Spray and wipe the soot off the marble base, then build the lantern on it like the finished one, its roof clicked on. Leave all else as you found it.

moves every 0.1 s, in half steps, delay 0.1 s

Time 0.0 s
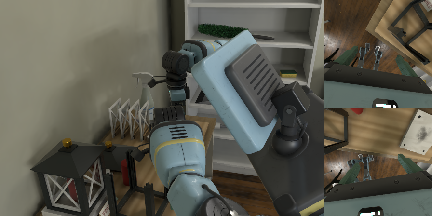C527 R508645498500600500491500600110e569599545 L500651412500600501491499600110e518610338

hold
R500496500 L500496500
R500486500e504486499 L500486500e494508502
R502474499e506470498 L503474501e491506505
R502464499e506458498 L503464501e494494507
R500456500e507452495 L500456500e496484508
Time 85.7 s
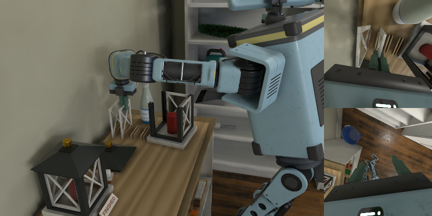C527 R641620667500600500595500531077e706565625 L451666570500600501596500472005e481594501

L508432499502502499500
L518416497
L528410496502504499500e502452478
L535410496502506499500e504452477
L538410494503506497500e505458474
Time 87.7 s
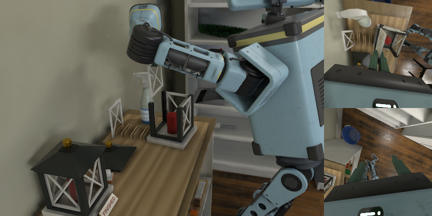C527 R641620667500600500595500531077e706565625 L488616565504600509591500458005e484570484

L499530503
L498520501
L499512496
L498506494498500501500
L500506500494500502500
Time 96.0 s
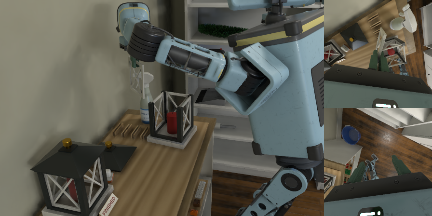C527 R641620667500600500595500531077e706565625 L472612557495600505579501561005e486567478

L572508464503464501500e509492456
L572510464502464499500e509494460
L572508464502464499500e508494465
L568508466502464499500e508496469
L554508473502472499500e507496478
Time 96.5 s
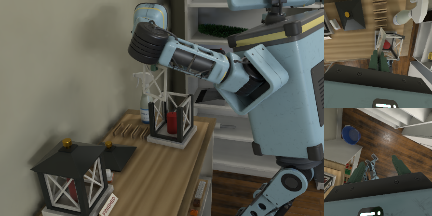C527 R641620667500600500595500531077e706565625 L492614547493600505553500585005e488565467

L535506480500482500500
L518500491500490500500
hold
hold
hold
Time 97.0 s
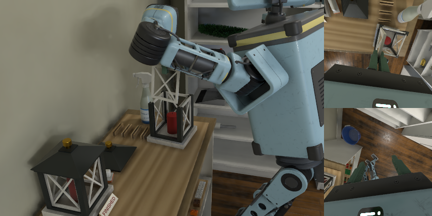C527 R641620667500600500595500531077e706565625 L499615543492600505542499591005e489564465

L498514501499500498500
L498528501
L497530499
L500522500
L504512499499500498500
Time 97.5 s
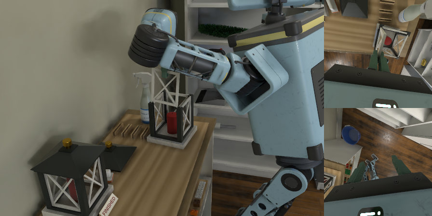C527 R641620667500600500595500531077e706565625 L498620544493600504542499591005e488567466

L506506498
L498506501498500494500
L491510504496500489500
L489518504494500489500
L491520505495500493500
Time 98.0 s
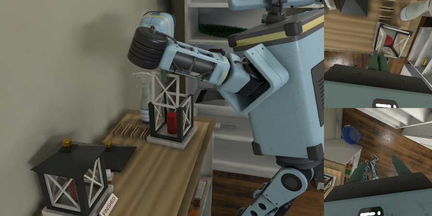C527 R641620667500600500595500531077e706565625 L497623544499600502542499591005e486569467

L495514504499500496500
hold
hold
hold
L500520500
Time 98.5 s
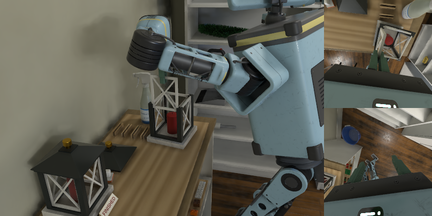C527 R641620667500600500595500531077e706565625 L496626544501600501542499591005e486570468

L500544500e496510500
L500568500e493516505
L500580500
L500586500
L500582500500502500500
